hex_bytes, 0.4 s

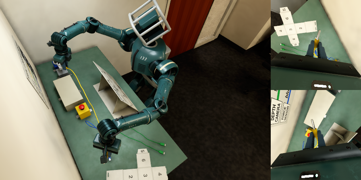R -396 721 731, -13 99 3, 26 1 97, 12. L -84 781 227, -5 99 -15, -97 -1 26, 13. Base. Camera 1089, 5 79 62, 100 -6 0

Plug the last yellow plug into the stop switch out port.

7398E279380D7687EFFFF73C69F5FB802739805FFF800800800
